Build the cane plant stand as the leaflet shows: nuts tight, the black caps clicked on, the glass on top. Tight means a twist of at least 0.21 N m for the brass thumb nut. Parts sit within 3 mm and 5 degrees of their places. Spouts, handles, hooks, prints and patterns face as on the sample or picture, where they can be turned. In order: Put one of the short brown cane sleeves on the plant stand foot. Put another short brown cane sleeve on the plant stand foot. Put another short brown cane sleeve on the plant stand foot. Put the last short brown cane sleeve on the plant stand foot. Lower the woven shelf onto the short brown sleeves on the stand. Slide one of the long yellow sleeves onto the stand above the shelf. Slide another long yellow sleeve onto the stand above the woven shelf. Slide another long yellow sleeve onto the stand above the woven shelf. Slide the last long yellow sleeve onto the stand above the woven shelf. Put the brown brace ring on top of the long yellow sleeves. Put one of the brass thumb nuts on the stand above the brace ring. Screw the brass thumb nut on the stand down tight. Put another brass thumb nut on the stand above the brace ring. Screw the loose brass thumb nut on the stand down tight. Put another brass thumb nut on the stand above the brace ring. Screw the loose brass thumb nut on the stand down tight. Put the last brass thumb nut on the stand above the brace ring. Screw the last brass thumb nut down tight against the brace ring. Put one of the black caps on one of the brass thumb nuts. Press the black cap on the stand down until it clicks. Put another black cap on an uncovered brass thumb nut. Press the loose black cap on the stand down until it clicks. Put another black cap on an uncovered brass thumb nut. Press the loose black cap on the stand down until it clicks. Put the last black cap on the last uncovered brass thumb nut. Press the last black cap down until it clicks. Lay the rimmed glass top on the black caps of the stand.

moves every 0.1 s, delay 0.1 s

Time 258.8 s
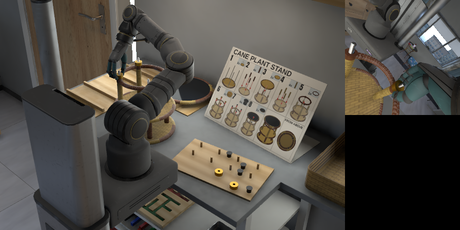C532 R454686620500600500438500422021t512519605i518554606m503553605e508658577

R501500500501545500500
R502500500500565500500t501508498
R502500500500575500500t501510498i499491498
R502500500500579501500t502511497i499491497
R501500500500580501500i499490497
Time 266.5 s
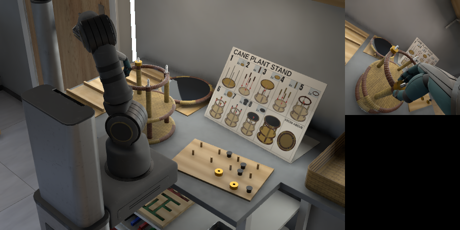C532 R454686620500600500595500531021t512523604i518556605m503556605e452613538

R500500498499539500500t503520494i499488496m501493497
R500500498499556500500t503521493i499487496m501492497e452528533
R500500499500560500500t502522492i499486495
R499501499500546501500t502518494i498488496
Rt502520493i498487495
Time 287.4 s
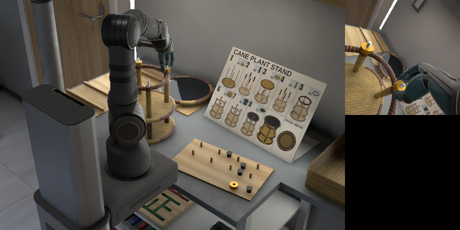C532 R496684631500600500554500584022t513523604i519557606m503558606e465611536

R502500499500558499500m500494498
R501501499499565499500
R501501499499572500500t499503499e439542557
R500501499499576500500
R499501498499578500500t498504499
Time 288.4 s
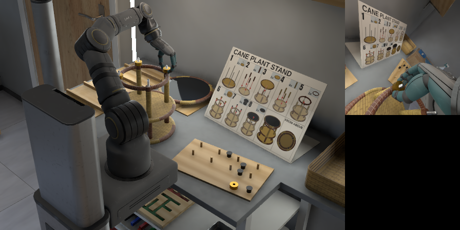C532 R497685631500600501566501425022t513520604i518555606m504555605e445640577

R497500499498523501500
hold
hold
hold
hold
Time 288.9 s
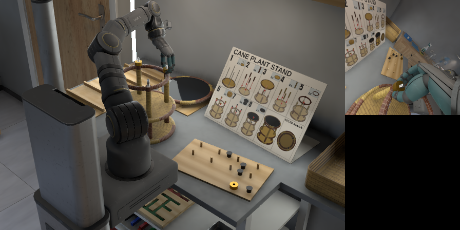C532 R497685630500600499549499413022t513520604i518554606m504555605e449643581

R498498499t500503500i500498500m500499500
R498497499500495500500t499500500i500499500m500499500
R498498499500476500500t500499500i500501500m500501500
R499498499500453500500t500498500i500501500m500502500e470473466
R499498500500434501500t500498500i500502500m500503500
R499498499500424500500t500497500i500503500m500504500
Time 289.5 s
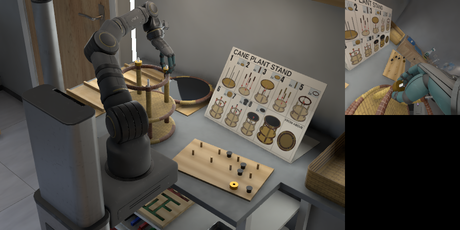C532 R497685630500600500569500428026t512518605i519557606m504556605e443638574

R499498500500420500500t500497500i499508499m500506500
R499498500500419499500t500499500i499506499e506447429
R499498500499418499500i499503499
R499500500500420499500
R499501500500425500500
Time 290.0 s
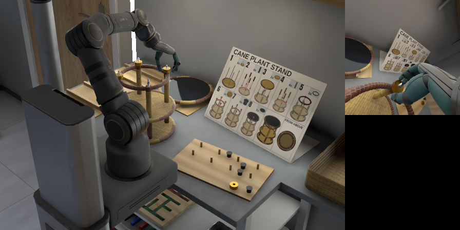C532 R497684630500600500599500510034t512516605i518563605m504562605e441623554

R499502501500432500500
R499503501500438500500
R500504500500443500500
R500504500500445500500
R501502500500445500500
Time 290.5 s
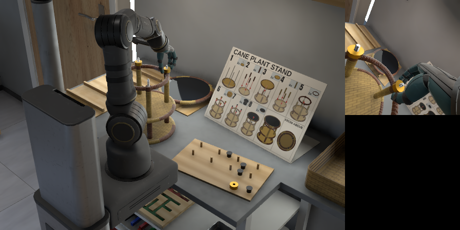C532 R496685630500600499548500588034t512516605i517563605m504562605e467611535

R502500501501443500500
R503499501501440500500
R502499501502434500500
R501499501502428500500
R501499501502423500500
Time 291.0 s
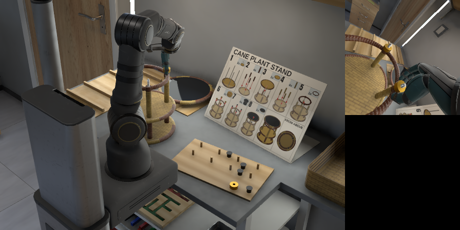C532 R496685630500600499483501599034t512516605i517563605m504562605e478611536

R501499500502420500500
R502500500501420500500
R503501499500420500500
R503501499500420500500
R502502498499421500500
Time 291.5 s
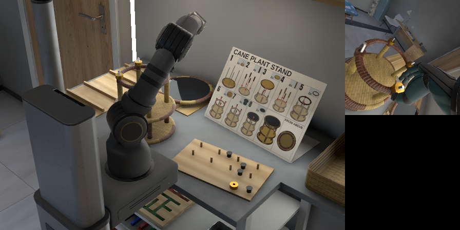C532 R496684631501600501407500537034t512516605i517563605m504562605e504624548

R501501498499437500500
R501501499499460500500
hold
hold
hold
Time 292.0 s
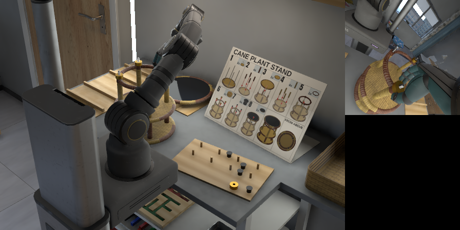C532 R497685631500600501407500463034t512516605i517563605m504562605e507639566

R500499499
hold
hold
Rt500505500i500497500m499497500
Rt500506500i500495500m499495500
Rt500506500
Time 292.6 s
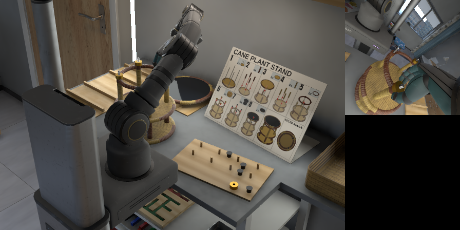C532 R496685630500600501407500463029t512518605i517560605m503560605e507639566

Rt501500500i500495500m500495500
Rt500499500i500495500m500495500
Ri500495500m500495500
Ri500495500m500495500
Ri500501500m500495500
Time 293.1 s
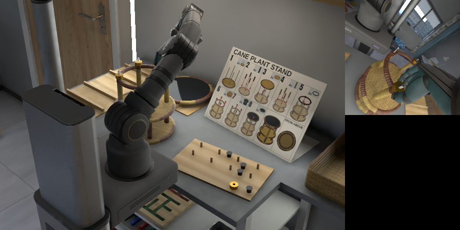C532 R496685630500600501407500463024t512517605i517554606m503553605e507639566

Rt500503500i500499500m501500500
Rt501508499i500496499m500500499
Rt501510498i500494499m500499499
Rm500497499
R501500499500506500500t501509498i500494498
R500500499500527500500
R500500500500550500500
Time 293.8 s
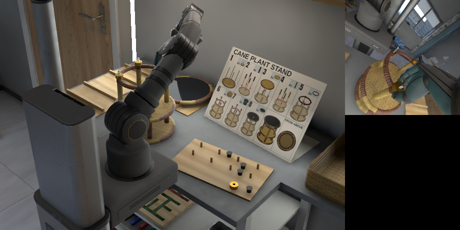C532 R496685631500600501406500465022t512519605i518554606m503553605e507639566

R501499500500567500500
R501499499500576501500t502510498
R501499499500579501500t502511498i499494499m500497499
R501500499500581501500t502512497i499493498m500496498
R501500499500581500500
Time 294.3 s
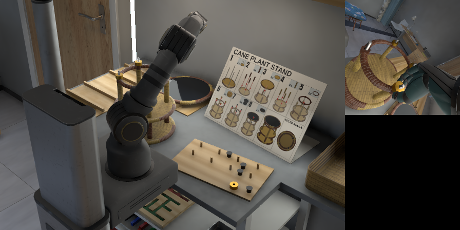C532 R496685631500600500417500556021t511519605i518553606m503553605e501621544

R501501498500580500500t504512497
R502500498500576500500
R502500497500571500500
R501500497501565500500
R500500497501559500500
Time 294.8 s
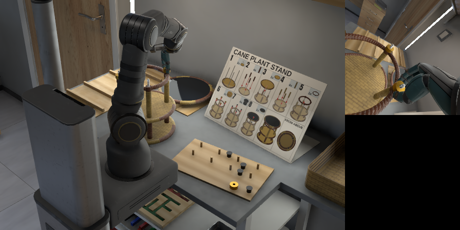C532 R497685631501600499491501600021t511521604i517555606m503554605e479611537

R499500498501555500500t503509499m501493498e471498497
R499499498501552500500e478500503
R500498499501550499500e470502511
R500499499501548499500
R500500499500549499500
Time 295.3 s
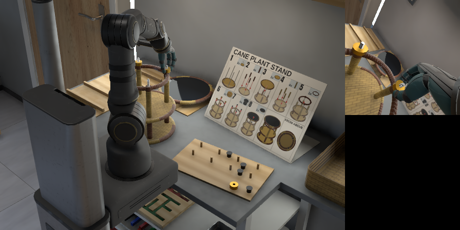C532 R497685631500600500557500582021t513522604i518557606m503555606e467610536

R500500499500557499500t502508498i500488497
R499500499499567500500e434536551
R499501499499575500500
R498501499500579500500
R498501499500580500500e483554569
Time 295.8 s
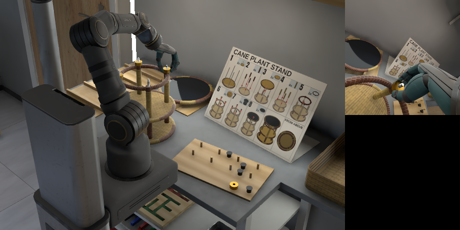C532 R497685630500600500599500516021t514520605i518555606m504553606e444619550

R497501499499580500500
R498501500499579500500
R498501500499574500500
R498501500499554500500
hold
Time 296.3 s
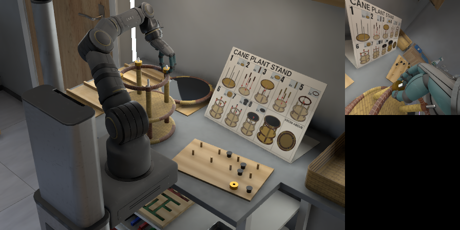C532 R497685630501600500560500420021t513520605i518555606m504553605e446641578

hold
hold
R499500500500501501500t500510498i499491497
hold
hold
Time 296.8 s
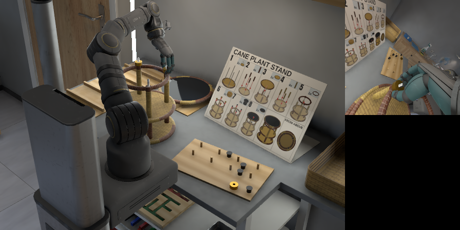C532 R497685630500600499550499413021t514520605i518554606m504552605e449643581

R499499500t500507498i499493498m500497498
R500499500500496501500t500502500i500498500m500499500
R500499501500476501500t500499500i500501500m500501500e485485484
R500499501500454500500t500499500i500501500m500501500
R500500500500434500500t500498500i500502500m500502500
R500499500500424500500t500497500i500501500m500502500e472454439
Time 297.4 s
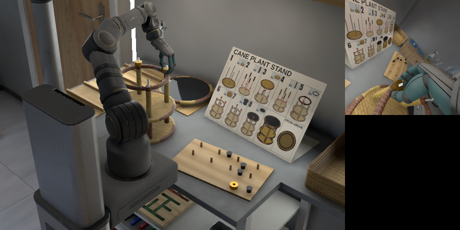C532 R497685630500600500575500434025t514518605i519558606m503555605e443638574

R500499500500420500500t500494500i500506499m500509500
R500499500500418500500t499497500i499507499m500509500
R500500500500418499500t499500500i499505499m500506500e529446429
R500501499500419499500i499501500
R499502500500427499500i500499500
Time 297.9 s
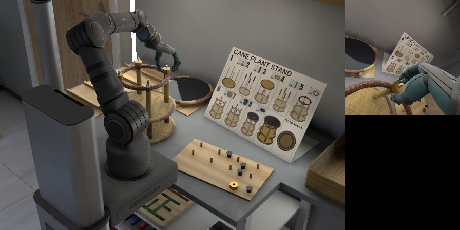C532 R497684630500600500598500521036t513515605i518564605m503563605e441623554

R499502500500434500500m500499500
R498503501500441500500
R499504500500444501500
R500505500499446500500
R501503500500447500500
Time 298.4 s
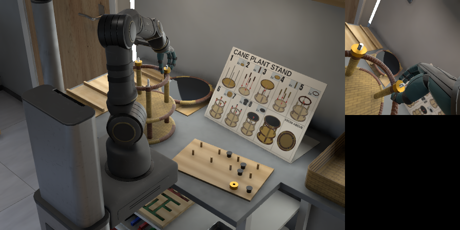C532 R496685630500600499544501590034t513516605i518563605m503562605e467610535

R503500501501444499500
R503499501501441499500
R502499501502435500500
R501498501502429500500
R501498500502424501500
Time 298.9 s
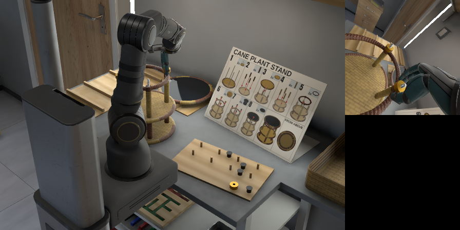C532 R496685630501600499478501598034t513516605i518563605m503562605e478611536

R501499500501421501500
R502500499501420501500
R503501499501420500500
R503502499500420500500
R502502499500420500500
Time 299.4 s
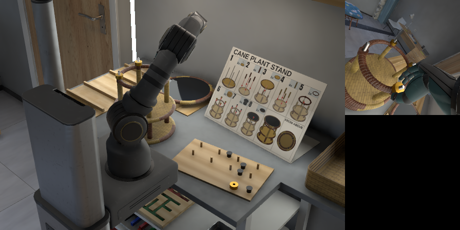C532 R496685631500600501402500522034t513516605i518563605m503562605e508628551

R501502499499433500500
R501501499499455500500
hold
hold
hold
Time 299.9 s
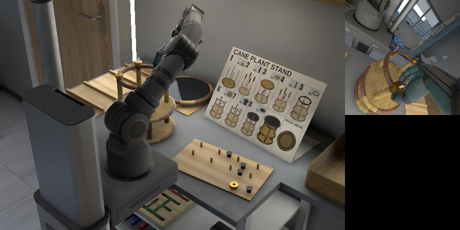C532 R496685631499600501407500463034t513516605i518563605m503562605e508639566

hold
hold
Rt500506500i500496500m500495500
hold
Rt500506500i500496500m500494500
Rt500500499i500496500m500494500
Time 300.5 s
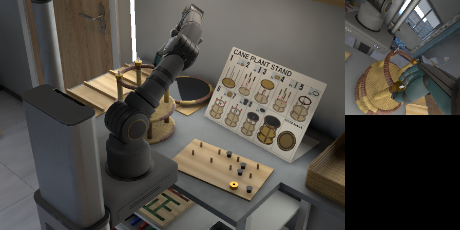C532 R497685631500600500407500462028t513519605i518560605m503558605e508639566

Ri500496500m500494499
Ri500496500m500494499
Ri500496500m500499500
Ri500496500
Rt500501500i500499500m500499500
Rt500505500i500498499m500497499
Rt501509499i500496499m500496499
Rt501507499m500497499
R501499499500512500500t500507499
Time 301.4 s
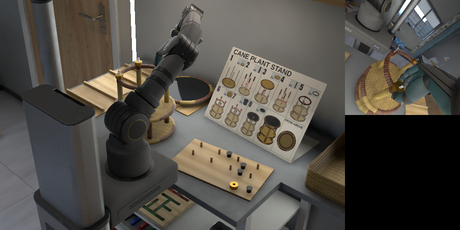C532 R496685631500600500407500462023t513518604i518554605m503553606e508639566

R500499499500534500500
R500499499500556500500m500497499
R500499499500571500500i499496498
R500499500500577501500t502507498
R501500500500580501500t503509498i499496498m501496498
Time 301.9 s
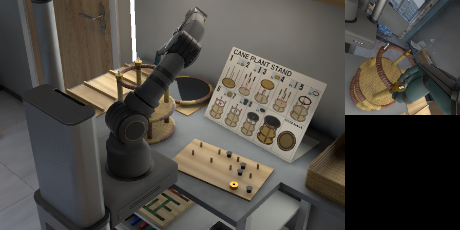C532 R496685631500600501400500504022t511518604i518554605m503552606e509631556

R501500499500581501500t503510498i500495499
R501500499500581500500t503511498
R502500498500578500500
R502501498500573500500t503510498m500495498
R502501498501568500500
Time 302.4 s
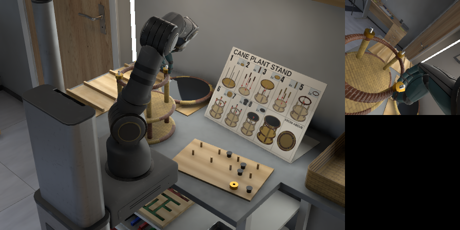C532 R496685631501600499461501592021t511520604i518553605m504554606e483612537

R501500498501561500500
R500500498501556500500
R500500498500552500500t503507499i499492498m500493498
R499501498500551500500
R499500498500551499500
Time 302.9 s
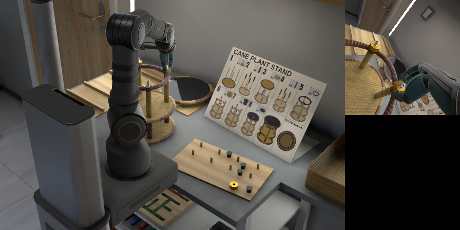C532 R497685631500600499530501595021t513522604i518555605m503555606e470610535

R500500498501552499500
R500499499501558498500t501505499i499492498
R500499499501566498500m501492497
R500500499500573498500
R500500499500578498500i499489497m501492497
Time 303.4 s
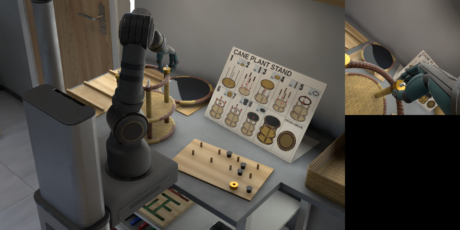C532 R497685631498600499585502553021t514523604i518557606m503555606e479612540

R500500499499580498500t499505499
R499501498498581498500
R498501498498581498500i499492497
R498501498497580499500e489539555
R497500498498566499500
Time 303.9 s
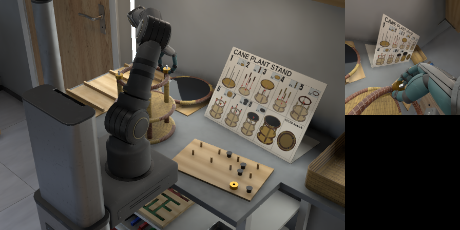C532 R497685631498600501590502456021t513520604i518554605m503553606e488624563

R497500499498543499500
Rt500509498i500494499m501495498
hold
hold
hold
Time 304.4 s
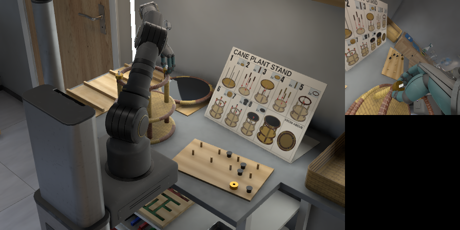C532 R497686630500600500551500414021t513520604i518554605m504553605e485632574

Rt499508498
R498499500t500504499i499497499m500498499e494499501
R498499500500496500500t500499500i500501500m499500500e491496499
R498499500500477500500m500501500e488484488
R499500500500454500500t500498500i500501500m500501500
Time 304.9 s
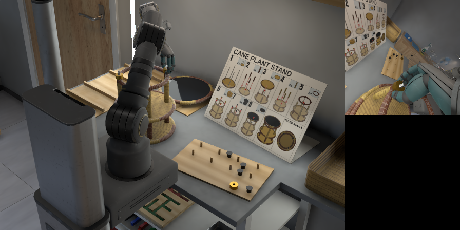C532 R497685630500600500551500414023t514519604i518556605m503554606e484632574

R499500499500435500500t500497500i500501500m501502500
R500500500499425500500t500496500i500502500m500503500
R500499500499421500500i500506499m500509499
R500499500499420499500t499499500i499506499m500509499
R500499499500419499500i499504500m500505500
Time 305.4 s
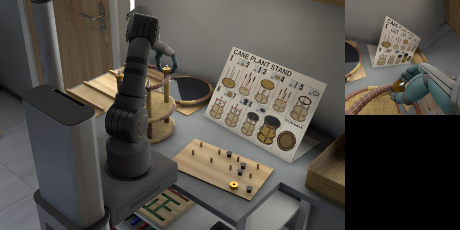C532 R497686631499600500598501480033t513515604i519561605m504560605e480620560

R500500499500420499500i499500500m500501500
R500500498500425500500m500499500
R500500499500432500500i500499500
R501499500501438500500
R502499501502444500500
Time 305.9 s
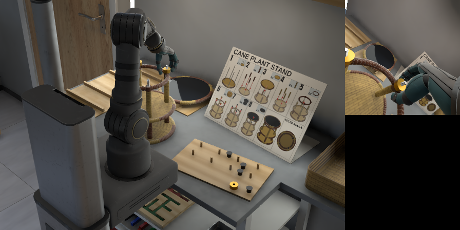C532 R496686630499600498566502576035t513516604i518563605m504563605e471610537

R503498501502447500500
R503498501502449499500
R503498502502448499500
R502498502502445500500
R501498502502440501500
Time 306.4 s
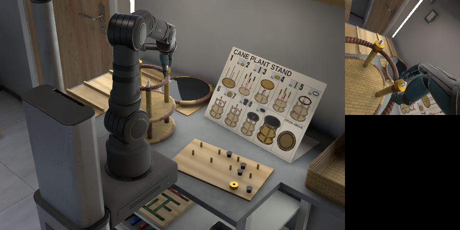C532 R497686630501600498504502600035t513516604i517563605m504563605e473610536

R499499502502432501500
R498499502502426501500
R500499501502422501500
R501499500501420501500
R502500499501419501500
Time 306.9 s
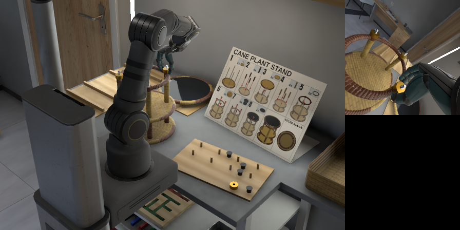C532 R496685631501600500422500563035t513516604i518563605m504563605e489616548

R501500499500419501500e542545551
R502500498500420501500
R502500498500429500500
R502500499500451500500
R501500499
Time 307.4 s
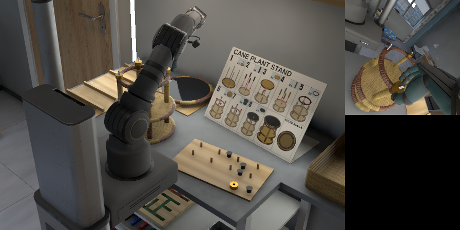C532 R496686631500600501404500471035t513515604i518563605m504563605e500632566

hold
hold
hold
hold
Rt500504500i500496500m500496500
Rm500495500
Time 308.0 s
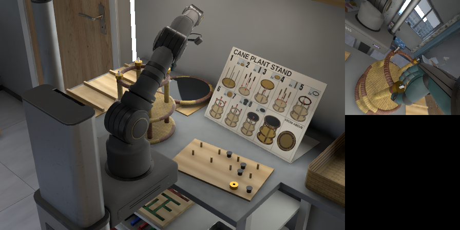C532 R496686630500600501407500462035t513515604i518563605m504563605e500634567

Rt500504500i500496500
Rt500499500i500496500m500495500
Ri500496500m500495500
Ri500496500m500495500
Ri500496500m500495500
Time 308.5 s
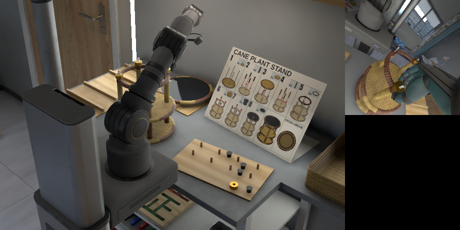C532 R496686630500600501407500463026t513517604i518557605m504556605e500634567

Ri500495500m500495500
Ri500501500m500495500
Rt500504499i500498499m500500499
Rt501509499i500496499m500499499
Ri500495499
R501499499500508500500m500497499
R501499500500529500500t500507499i500494499m500496499
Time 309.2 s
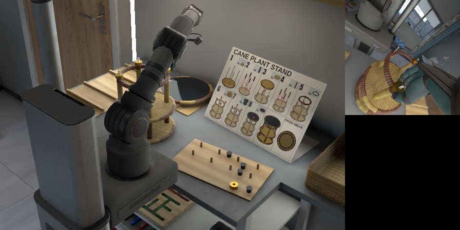C532 R496686631500600501407500463022t513518604i518554605m504552605e500633567

R501499500500552500500
R501499499500569500500t501508499
R501500499500577501500t501509498i499494498
R502500499500579501500t502511498i499494498m500496498
R502500499500580501500t503512498i499493498
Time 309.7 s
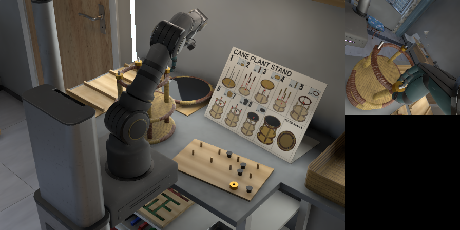C532 R496686631501600501402501521021t511518604i518553606m503552606e497623556

R502500498500581500500i499494498
R502500498500579500500t504512498
R502500497500573500500t504511498
R501500497501567500500
R501500497501561500500
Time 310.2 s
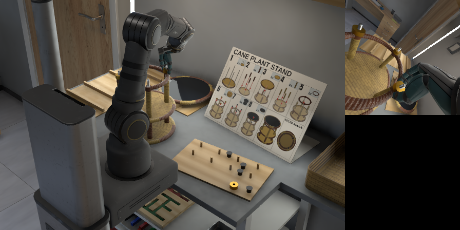C532 R497686631501600499475501597021t511520604i517554606m503553606e476611538

R500500497501555500500t504508498m501493497
R500501498501551500500
R499501498500550500500
R498500498500553499500
R499500498500556499500
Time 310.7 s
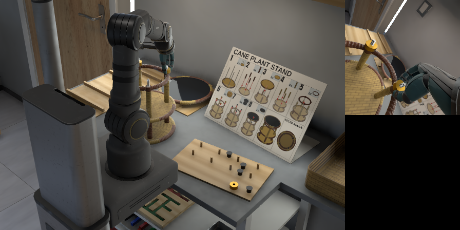C532 R497686631499600499544501590021t513522604i517556606m503554606e471610535

R499499499501562498500i500489497m500494498
R499499499501569498500
R499499499500575498500t501506499m500492498
R499499499500579498500
R499500499499581498500
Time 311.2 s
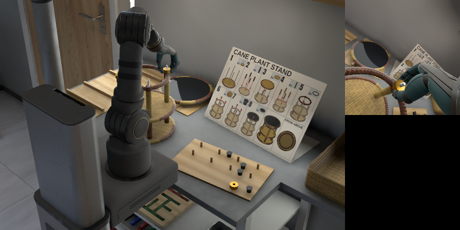C532 R497686630498600499593502537021t514522604i518556606m503554606e476612544

R498500499499581498500
R498500499499581498500e513543562
R498500499498580499500
R498500499498566499500e504537543
R498500500498543500500t501509498i499490497m501496498
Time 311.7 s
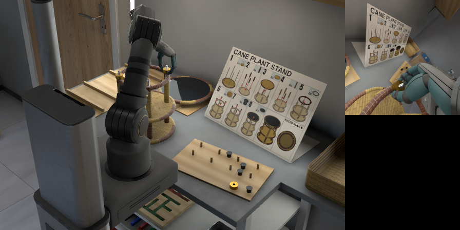C532 R497686630499600501579501438021t513520604i518555606m503552606e482625567

hold
R498500500m500495498
hold
hold
hold
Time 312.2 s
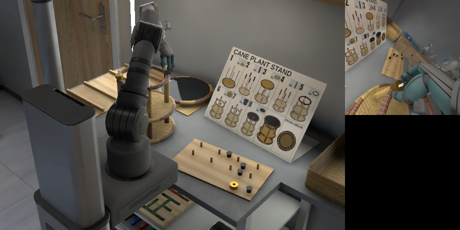C532 R497686630499600500550500414021t513520604i518554605m503552605e482631574

Rt500504499i500496499m500498499
R499499500500496500500t500499500i500501500m500501500e494498499
R499499500500477500500e489487489
R499500500500455500500t500498500i500501500m500502500
R500500500500435500500t500497500i500501500m500502500
R501500500500425500500t500496500i500502500m500504500
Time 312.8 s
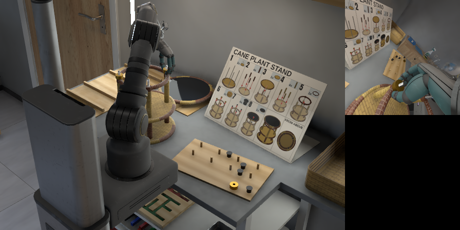C532 R497686630499600500570501428025t513518604i518558606m503554605e479625568

R501500500500421499500t500496500i500506499m501511500
R501500500500420499500t500499500m501511500
R500499500500420499500i500503499m501506500
R500499499500420499500m500501500
R500500499500425500500i500499500m500498500
